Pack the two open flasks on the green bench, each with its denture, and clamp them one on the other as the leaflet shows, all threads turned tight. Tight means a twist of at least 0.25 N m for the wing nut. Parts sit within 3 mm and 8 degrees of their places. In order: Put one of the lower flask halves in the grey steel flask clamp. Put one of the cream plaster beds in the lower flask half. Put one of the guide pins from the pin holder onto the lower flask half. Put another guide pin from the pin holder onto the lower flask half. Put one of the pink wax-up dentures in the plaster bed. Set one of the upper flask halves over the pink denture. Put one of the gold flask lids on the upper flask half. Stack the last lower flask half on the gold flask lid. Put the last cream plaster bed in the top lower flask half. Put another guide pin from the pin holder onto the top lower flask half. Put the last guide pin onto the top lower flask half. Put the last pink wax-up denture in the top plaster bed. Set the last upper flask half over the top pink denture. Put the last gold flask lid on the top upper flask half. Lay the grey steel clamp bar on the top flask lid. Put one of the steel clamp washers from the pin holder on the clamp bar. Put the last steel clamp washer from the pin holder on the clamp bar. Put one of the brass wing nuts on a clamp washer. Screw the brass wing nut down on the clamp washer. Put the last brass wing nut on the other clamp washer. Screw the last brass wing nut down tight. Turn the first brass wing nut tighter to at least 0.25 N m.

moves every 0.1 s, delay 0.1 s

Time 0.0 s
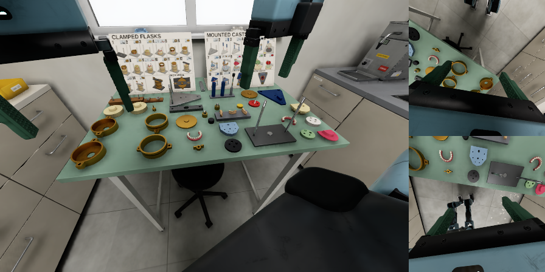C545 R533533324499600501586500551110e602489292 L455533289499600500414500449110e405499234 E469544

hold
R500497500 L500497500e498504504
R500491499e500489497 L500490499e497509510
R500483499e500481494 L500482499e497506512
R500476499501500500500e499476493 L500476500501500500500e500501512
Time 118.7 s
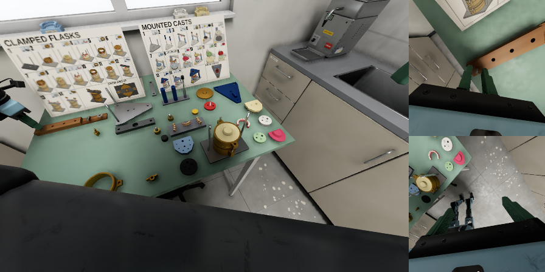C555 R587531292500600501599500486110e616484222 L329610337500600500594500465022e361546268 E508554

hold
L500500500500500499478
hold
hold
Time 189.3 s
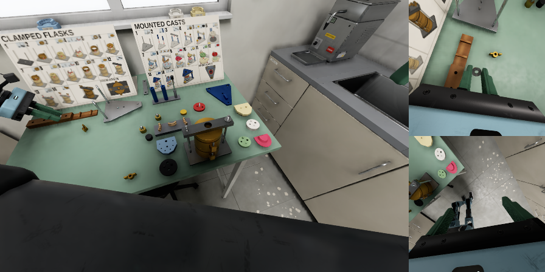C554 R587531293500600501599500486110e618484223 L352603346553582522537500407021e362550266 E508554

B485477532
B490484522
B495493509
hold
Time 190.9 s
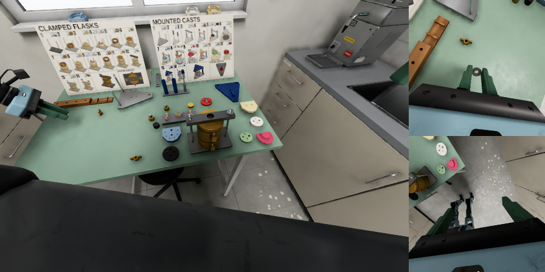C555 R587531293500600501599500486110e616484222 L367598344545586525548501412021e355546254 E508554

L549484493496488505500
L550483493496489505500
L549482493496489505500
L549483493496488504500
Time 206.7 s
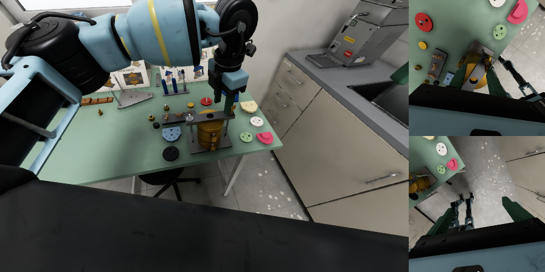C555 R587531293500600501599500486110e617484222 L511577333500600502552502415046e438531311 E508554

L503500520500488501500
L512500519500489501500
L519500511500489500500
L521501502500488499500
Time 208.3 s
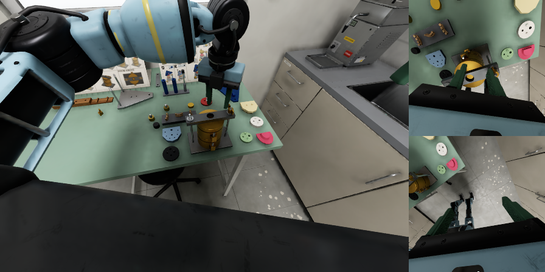C555 R587531293500600501599500486110e617484222 L510577336500600501595501467045e437530311 E508554

L519501498500489500500
L516500487501489500500
L510500477501488500500
L502500471500489500500
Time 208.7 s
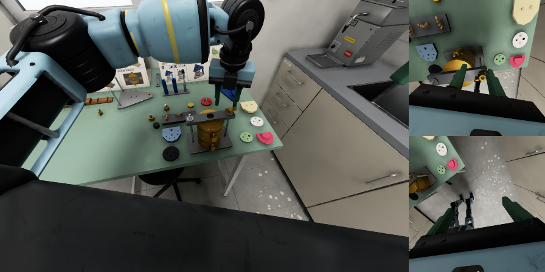C555 R587531293500600501599500486110e616484222 L516577332499600502599501487044e443529310 E508554

L493500473500489499500
L485500480500489500500
L481500493499489500500
L482501505499488500500
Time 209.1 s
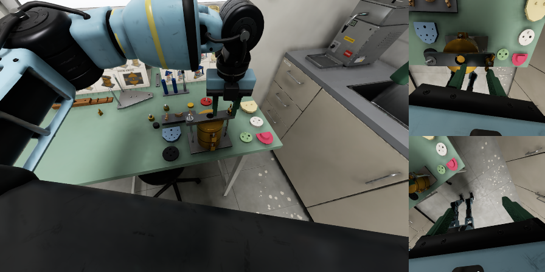C555 R587531293500600501599500486110e616484222 L512577324500600502600500504046e436528310 E508554

L486501516500488500500
L492500521500488501500
L501500522500488501500
L511501518500488500500
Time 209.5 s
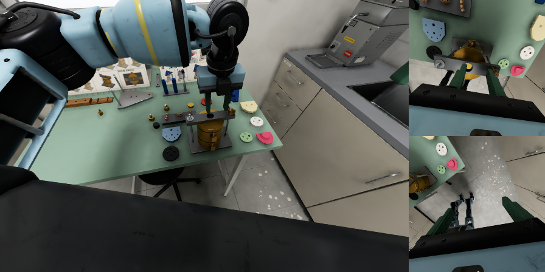C555 R587531293500600501599500486110e616484222 L508577330499600501598500520045e434528310 E508554

L518501506500488500500
L521500496501489500500
L521500496501494500500
L519500498
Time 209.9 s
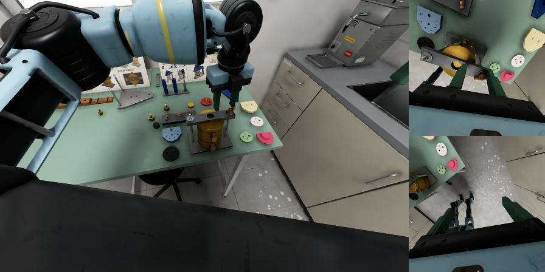C555 R587531293500600501599500486110e616484222 L516577332499600502593501536045e444528310 E508554

L511500496
L503500492
L499500494500500499500
hold
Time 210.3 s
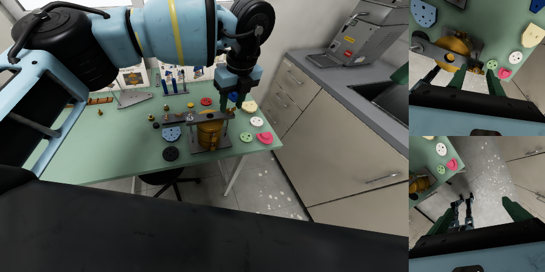C555 R587531293500600501599500486110e616484222 L519578330499600502593500536045e445528310 E508554

hold
hold
hold
L498485500
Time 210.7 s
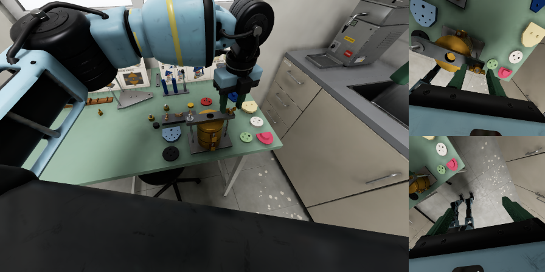C555 R587531293500600501599500486110e616484222 L519578330500600502593500536045e445528310 E508554

L493471502500501500507
L480468505500505500500
L467476508500509500500
L457491511500512500500
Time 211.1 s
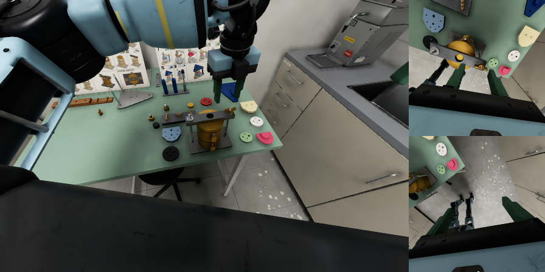C555 R587531293500600501599500486110e616484222 L513567331500600502595500531052e442524309 E508554

L451505512500515500500e457503500
L449512512499516501500
L449512512500515501500
L449512512500515500500
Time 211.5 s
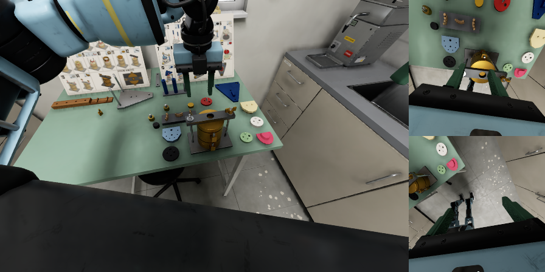C555 R587531293500600501599500486110e616484222 L489569337500600501600500507052e419526308 E508554

L449512513500515500500
L449512513499516500500
L449512513500516501500
L449512512500515501500
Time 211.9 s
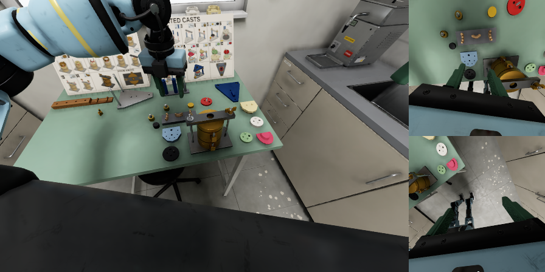C555 R587531293500600501599500486110e616484222 L467574343500600501598500483052e401531303 E508554

L449512512500515501500
L448512512500516500500e469507483
L448513512500516500500e472506483
L448512513500515500500e476506484
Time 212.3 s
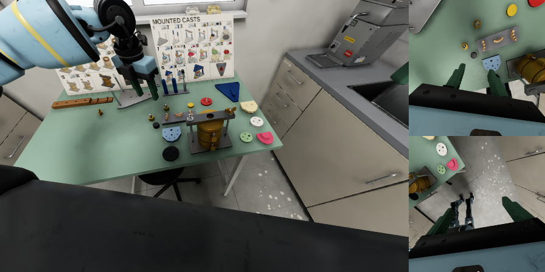C555 R587531293500600501599500486110e616484222 L447579347500600501593500463052e390534298 E508554

L449512513500515501500
L449512512500516501500
L449513512500516501500
L449512513500515500500
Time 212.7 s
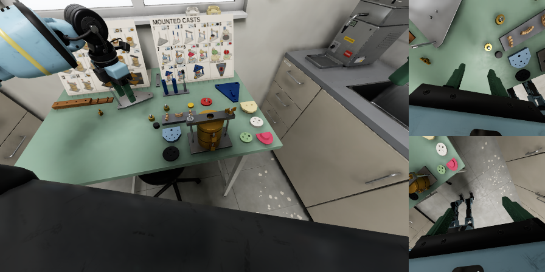C555 R587532293500600501599500486110e616484222 L424585353500600500582500442052e380538291 E508554

L449512512500515500500
L449512512500516500500
L449512513500516501500
L449513513500516501500
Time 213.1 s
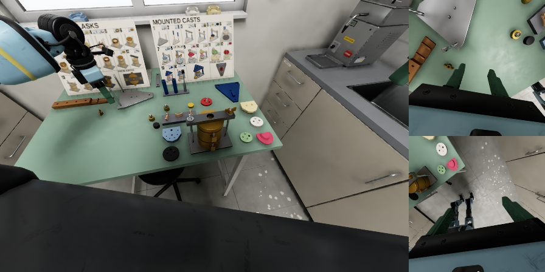C555 R587532293500600501599500486110e616484222 L402590358500600500566500425052e375541287 E508554

L450514512500515500500
L456519510500513500500
L464525509501511501500
L479527505
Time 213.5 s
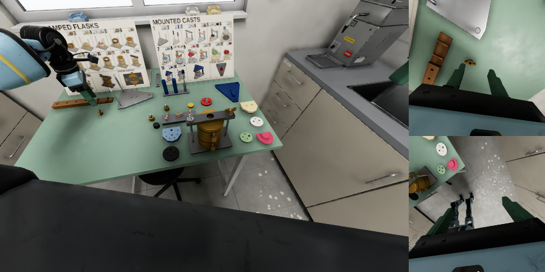C555 R587532293500600501599500486110e616484222 L379599363500600500547500412052e375545287 E508554

L492525502
L498517501e501502502
L500508500
hold
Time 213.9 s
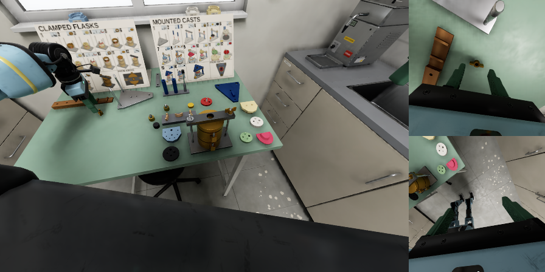C555 R587532293500600501599500486110e616484222 L377607364499600500546501411052e376547287 E508554

L500501500
hold
hold
hold
L500508501499502499500
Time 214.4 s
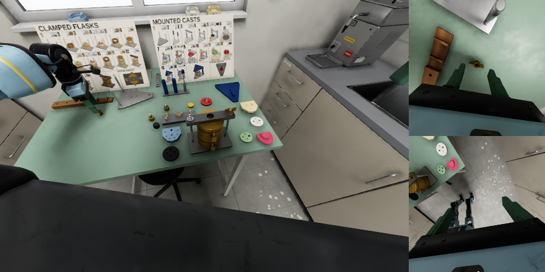C555 R587532293500600501599500486110e616484222 L377607364499600500546501411052e376547287 E508554

L500517501
L500519501500501499500
L500516500
L500511500
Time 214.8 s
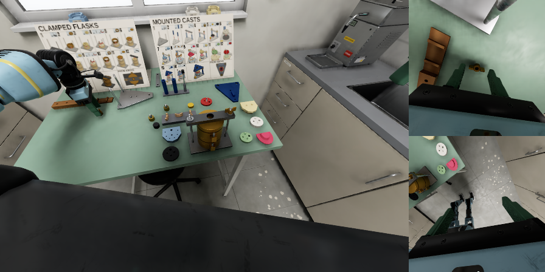C555 R587532293500600501599500486110e616484222 L377613364501600500544500410052e377550288 E508554

L500507500
hold
hold
L500500500500500500476
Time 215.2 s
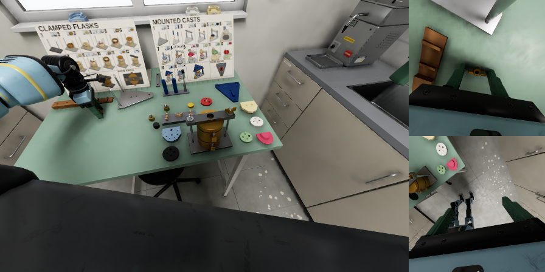C555 R587532293500600501599500486110e616484222 L377616364501600500544500410052e377551288 E508554

hold
hold
hold
hold
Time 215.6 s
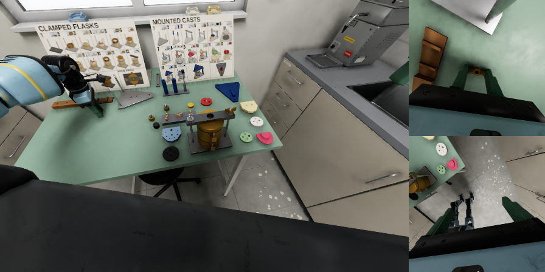C555 R587532293500600501599500486110e616484222 L377616364501600500544500410037e377551288 E508554

hold
L502485499
L507470497
L520465493500501500500
L533469488
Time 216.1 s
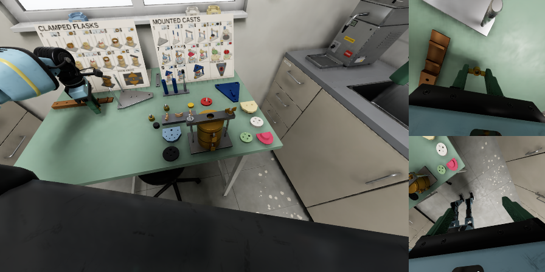C555 R587532293500600501599500486110e616484222 L379608363501600500544500410037e376548287 E508554

L541473485500501500500
L545476483500502500500
L547478482499502500500
L548478482
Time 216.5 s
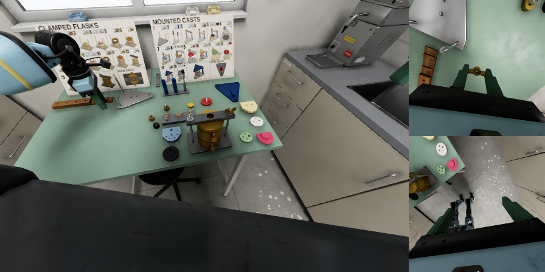C555 R587532293500600501599500486110e616484222 L400595356500600500541500409037e372543284 E508554

L548477483499502499500e505489505
L548477483500502499500
L547477482500502500500
L547478482
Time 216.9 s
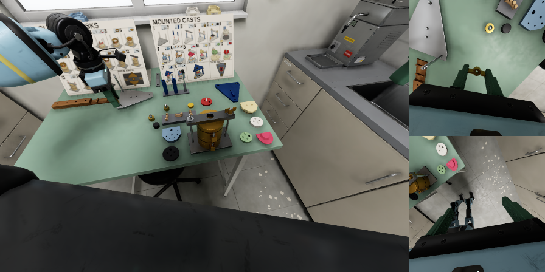C555 R587532293500600501599500486110e616484222 L421585348500600501539501408037e375539286 E508554

L547478483499502500500
L547477483
L547477483500502499500e520485515
L547477483
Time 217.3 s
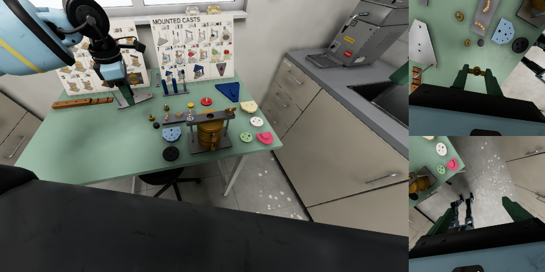C555 R587532293500600501599500486110e616484222 L441576340500600500536500407037e383534293 E508554

L547477482500502500500
L547478482500502500500
L547478483
L547478483500502500500
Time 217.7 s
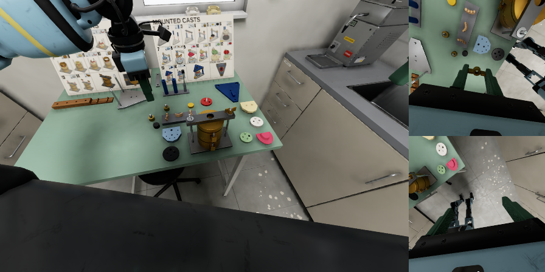C555 R587532293500600501599500486110e616484222 L462566333500600501534501406037e395528300 E508554

L546481483
L545487483500502499500e533485511
L541503484
L534519487500501500500
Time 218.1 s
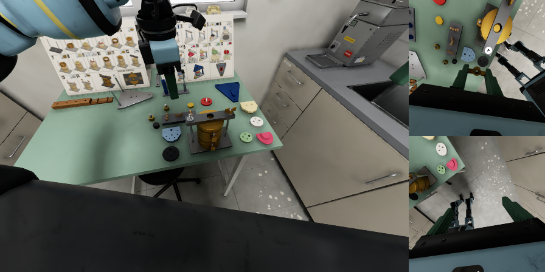C555 R587531293500600501599500486110e616484222 L481561325500600501532501405037e409523305 E508554

L520527492
L509526497
L502517499
L500508500
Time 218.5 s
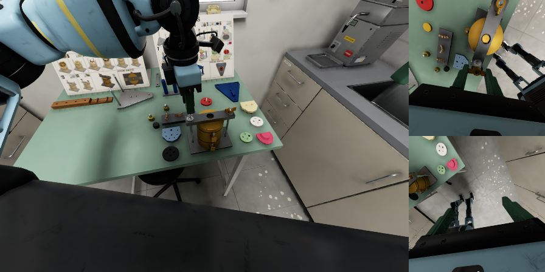C555 R587531292500600501599500486110e616484222 L487571323499600501531501405037e413527307 E508554

L499503500
L500502500
hold
hold
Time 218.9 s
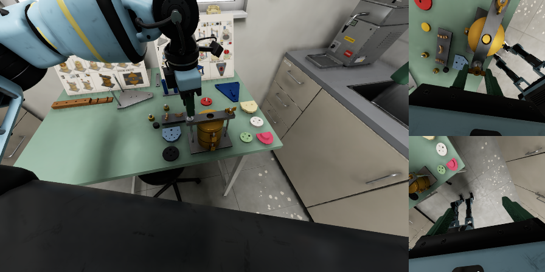C555 R587531293500600501599500486110e616484222 L487572323500600501531501405037e413527307 E508554

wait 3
L500501499499500499500
L500504499
L500509499
L500512499
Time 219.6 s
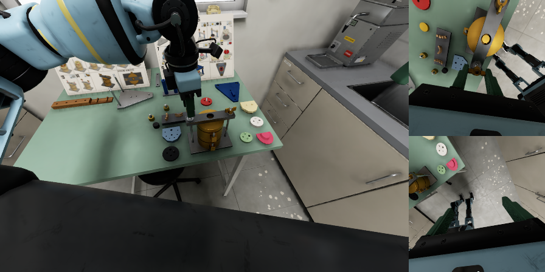C555 R587531293500600501599500486110e616484222 L487574323500600500531500405037e412529307 E508554

L500514500
L500513500500504500500
L500508500500523500500
L500503500501543500500
